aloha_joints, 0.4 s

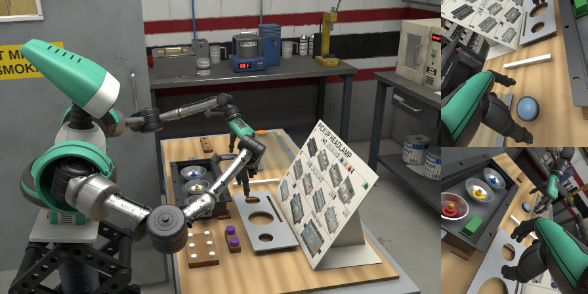R joints 79 39 -54 89 100 -79 -48, 541 -84 107, 9 8 -99, -1 100 8, 55, tips 15 11 124, 23 81 125, 7 82 125, -10 41 66, -22 39 59. L joints 73 48 -47 82 89 -78 -35, 597 227 75, 1 0 -100, -51 86 -1, 96, tips 15 12 123, 23 -101 126, 6 -107 126, -10 -40 66, -21 -39 59. Torso joints 209. Base. Camera 293 -1270 773, 14 91 -40, 99 -16 -3
[1.267, 0.839, -0.814, 1.425, 1.562, -1.356, -0.613, 1.00, 0.015, 0.012, 0.123, 0.023, -0.101, 0.126, 0.006, -0.107, 0.126, -0.010, -0.040, 0.066, -0.021, -0.039, 0.059, 1.374, 0.686, -0.946, 1.558, 1.743, -1.381, -0.836, 0.57, 0.015, 0.011, 0.124, 0.023, 0.081, 0.125, 0.007, 0.082, 0.125, -0.010, 0.041, 0.066, -0.022, 0.039, 0.059, 0.209, 0.000, 0.000, 0.000]

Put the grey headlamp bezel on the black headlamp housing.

[1.266, 0.840, -0.813, 1.426, 1.563, -1.356, -0.612, 1.00, 0.015, 0.012, 0.122, 0.023, -0.105, 0.124, 0.006, -0.106, 0.125, -0.010, -0.040, 0.066, -0.021, -0.039, 0.059, 1.381, 0.591, -0.955, 1.299, 1.769, -1.438, -0.973, 0.58, 0.015, 0.011, 0.124, 0.023, 0.081, 0.125, 0.007, 0.081, 0.125, -0.010, 0.041, 0.066, -0.021, 0.039, 0.059, 0.209, 0.000, 0.000, 0.000]
